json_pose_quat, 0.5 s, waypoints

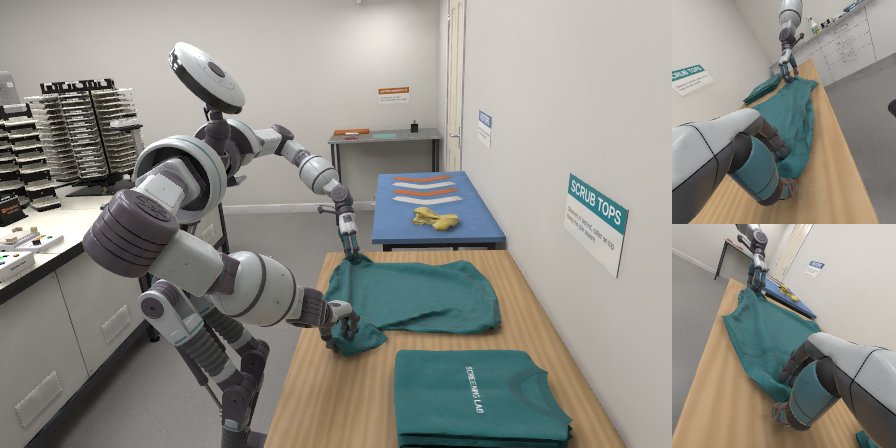R 482 -274 29, 9 18 -98, 49 85 20, 37, tips 22 29 153, 30 86 154, 6 87 155. L 462 286 32, 7 -20 -98, -32 92 -21, 37, tips 21 -30 153, 30 -86 154, 6 -87 155. Base. Camera 632 -1316 763, -12 93 -35, 99 11 -7
{"right": {"position": [0.482, -0.274, 0.029], "rotation": [0.022, 0.258, 0.961, 0.099], "gripper": 0.037, "thumb": [0.022, 0.029, 0.153], "index": [0.030, 0.086, 0.154], "middle": [0.006, 0.087, 0.155]}, "left": {"position": [0.462, 0.286, 0.032], "rotation": [0.016, -0.166, 0.980, -0.106], "gripper": 0.037, "thumb": [0.021, -0.030, 0.153], "index": [0.030, -0.086, 0.154], "middle": [0.006, -0.087, 0.155]}, "base": [0.000, 0.000, 0.000]}

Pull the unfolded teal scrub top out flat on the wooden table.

{"right": {"position": [0.484, -0.277, 0.056], "gripper": 0.050, "thumb": [0.022, 0.023, 0.153], "index": [0.030, 0.093, 0.154], "middle": [0.006, 0.093, 0.155]}, "left": {"position": [0.466, 0.289, 0.059], "gripper": 0.050, "thumb": [0.021, -0.023, 0.153], "index": [0.030, -0.093, 0.154], "middle": [0.006, -0.093, 0.155]}}
